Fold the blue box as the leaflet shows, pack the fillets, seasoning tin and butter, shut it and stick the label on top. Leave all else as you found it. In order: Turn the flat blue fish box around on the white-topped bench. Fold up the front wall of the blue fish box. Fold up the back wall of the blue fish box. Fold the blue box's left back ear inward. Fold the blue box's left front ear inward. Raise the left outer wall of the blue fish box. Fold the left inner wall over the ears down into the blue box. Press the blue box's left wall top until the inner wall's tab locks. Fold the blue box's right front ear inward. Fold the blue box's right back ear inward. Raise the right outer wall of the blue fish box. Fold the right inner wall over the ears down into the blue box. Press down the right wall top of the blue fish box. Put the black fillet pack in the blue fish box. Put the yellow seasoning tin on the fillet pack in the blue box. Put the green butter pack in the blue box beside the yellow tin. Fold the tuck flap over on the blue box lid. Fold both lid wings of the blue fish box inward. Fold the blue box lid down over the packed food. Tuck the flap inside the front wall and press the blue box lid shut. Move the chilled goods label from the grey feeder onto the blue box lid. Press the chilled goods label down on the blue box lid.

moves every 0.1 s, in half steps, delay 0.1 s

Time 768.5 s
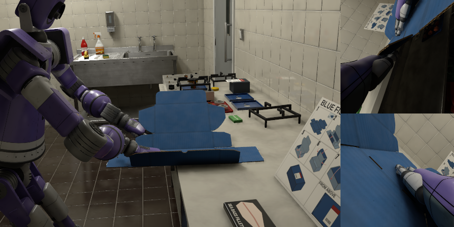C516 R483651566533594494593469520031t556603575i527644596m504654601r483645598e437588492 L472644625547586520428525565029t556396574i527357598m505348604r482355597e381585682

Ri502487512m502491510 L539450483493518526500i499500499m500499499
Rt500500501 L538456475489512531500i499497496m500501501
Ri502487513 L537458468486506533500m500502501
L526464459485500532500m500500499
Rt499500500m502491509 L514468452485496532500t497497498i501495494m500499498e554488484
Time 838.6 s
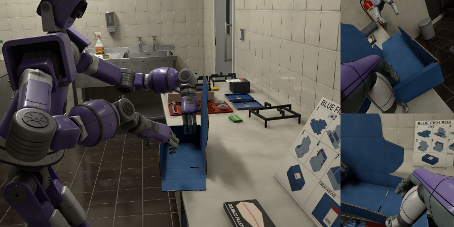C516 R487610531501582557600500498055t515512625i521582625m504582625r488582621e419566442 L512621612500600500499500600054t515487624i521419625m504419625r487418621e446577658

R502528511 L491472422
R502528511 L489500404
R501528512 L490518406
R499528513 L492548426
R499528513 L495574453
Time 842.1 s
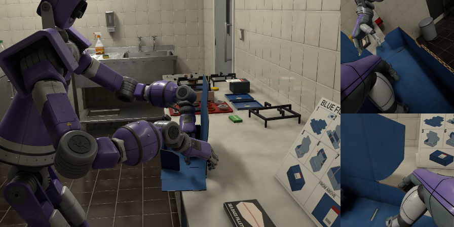C516 R517627537501583555600500499055t515512624i521582625m504582625r488582621e437586460 L509635587500600500500500600056t515488625i521417626m504418625r487417621e449586646

R449500539487500499500
R458500552487500502500i500497500e505522526 Li500501500
R475500560487498502500e521524539
R488498565487498502500i501496500e531528551
R498500562488498501500 Li501502500
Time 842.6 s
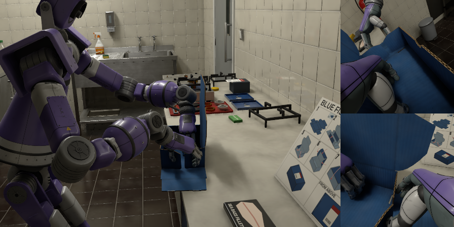C516 R506627546501589546600500498056t515512624i520583625m504582625r488582621e436590464 L509635586501600500500500600056t515488625i521417626m504418625r487417621e449586646

R503500555490498499500t501497500i501501500m500503500r500503500 Li501502499
R506500549493500500500t502490500i501509500m500508500r500509500
R505498544493500500500t502482499i501518500m500514500r500514500 Lm500498500
R503498541491500501500t502482499i500519499 Lt499500499i499499500
R502498532493500500500t502485499i500515499
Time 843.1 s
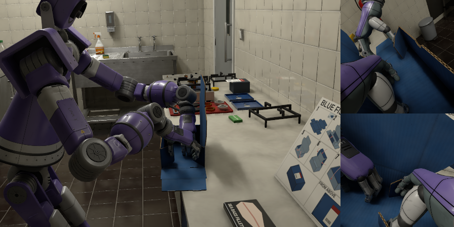C516 R506627559501592538600500499070t514504625i521588626m504589625r488591622e443596477 L509635586501600500500500600055t515488625i522420625m504418625r487417621e449586646

R500500519496500501500t502491499i499502500m501504500 Lm500499501
Ri500497500 Lt499500500
Rt500508502i500494501m500498500 Li500499501
R502500499t500521503i500490502m500494500r500496500
R503502486503498501500t500535502i499484502m500491500 Li500498501m500499501
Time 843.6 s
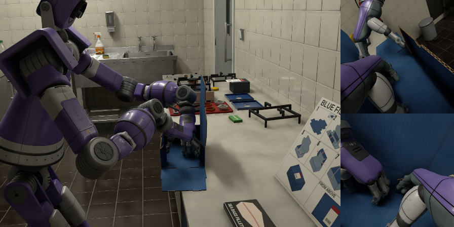C516 R506627563500594535600500498090t516491624i521597625m504596626r488597622e445598482 L509636586501600500500500600055t515489624i521419625m504418625r487417621e449586646

R503502472507500500500t501537498i499481501m500490499r500496500
R501502458507500500500t501528496i500485500m500492499r500496500
R499500455507500500500t502526490i500477495m500484498r500493500 Lt499500501m500500501
R501496451t501510494i500487496m500489499r500490500e484476451
R500492445t500495500i500497498m500495500
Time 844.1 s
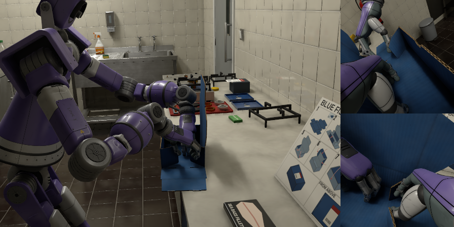C516 R506627556501592539600500499025t516537622i521573626m504581625r488590621e441596474 L509635586500600499500501600055t515488624i521419626m504418625r487417621e449586646

R492488438495496496500t499479505i500511501m500504501
R482484437490490492500t498475505i501514502m500507501 Li500498499
R471480445484486487500t499485503i501505501m500498501r500492500
R463480455481482482500t499488501i500506501m500502501r500498500
R459482463480480480500t500492500i500505500m500503500r500501500 L499512503501502502500i500501500
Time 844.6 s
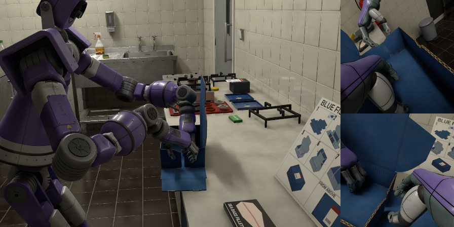C516 R503623541504594534600494505042t515520624i521577625m504579625r488581622e435587460 L509635586501600500500500600056t515489625i521417625m504418626r487417621e449586646

R458484465478480481500 Lm500499500
R456484467477480479500t500496500r500503500 Lt498499499
R458486465478480481500 L498512504m500499500
R458490465478480481500
R461492466481482482500
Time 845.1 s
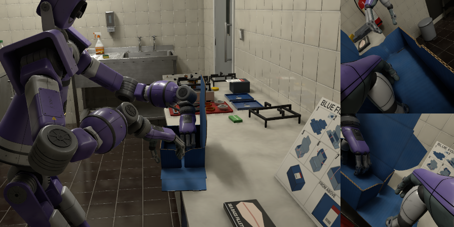C516 R492619531517597517595479525055t515512624i521581625m504582625r488582622e427577449 L509636586500600500501500600056t515489624i521418625m504418625r487417621e449586645

R476496478487488487500
R493498493
R500500500
Lm501500501
hold
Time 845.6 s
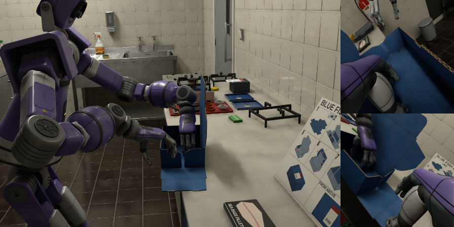C516 R487618526525596509590474535055t515512624i521581625m504582625r488582622e422570444 L509636586500600500501500600056t515489624i521418625m504418625r487417621e449586646

Lt498498501
R494512502503502493500 Li500501501
R479530504507504481500
R462540508512504471500
R449534510513502465500e436526504
R450530512513502465500e435528510 Li500500499
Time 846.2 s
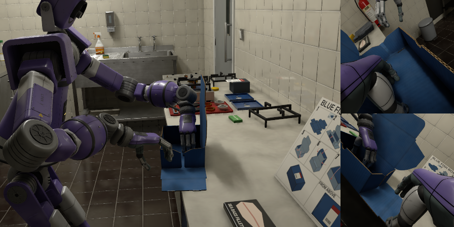C516 R483622527536593513587462532055t515512624i521582625m504582625r488582622e415573444 L509635586500600500501500600055t515488625i521419626m504418626r487417621e449586646

R460538512513502465500e434540520 Lt498498499
R473552510513502465500e436550530
R484568508511502466500e447558540
R494578509512500463500e461564550
R501584509512500463500e480566557
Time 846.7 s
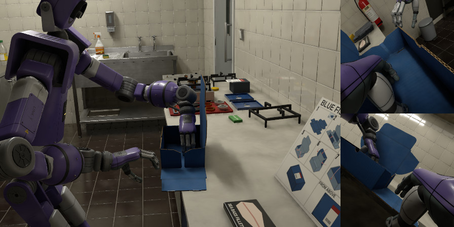C516 R475633530562575521571434524055t515512624i521582625m504582625r488582622e399584450 L509636586500600500501500600055t515488624i521419625m504418625r487417621e449586646

R509580511511498466500 Lt499498500
R524570511510500472500
R539550508508500480500
R553522503
R556500501
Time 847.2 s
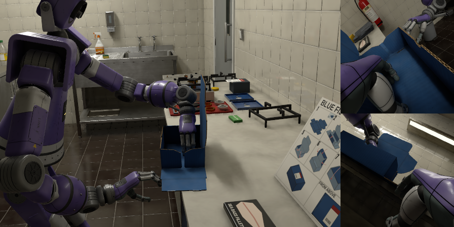C516 R479651533580554528551416517055t515512624i521582625m504582625r488582622e400599464 L509636586501600500501500600055t514488624i521419625m504418625r487417621e449586646

R546482501498500501500
R530468502 Lt501499501
R514460500m500503501 Lm500499501
R508454502497496507500 Lt503499501
R511450505493490514500m500505501
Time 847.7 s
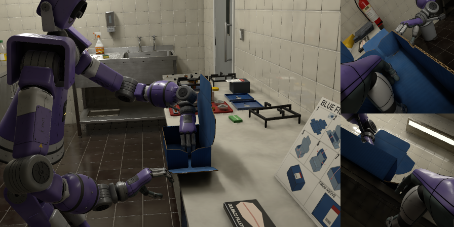C516 R488646533580553528550415517054t515512624i521582625m504579625r488582622e404599464 L510635586501600500501500600054t512488624i521419625m504419625r487417621e449586646

R513450508491486523500 Lt504500500
R509454511489486527500m500505500 Lt505500500
R506458513487488530500m500505500
R506460516487492530500m500505500 Lm501498500
R505464518485494532500i500502500 Lt504500500
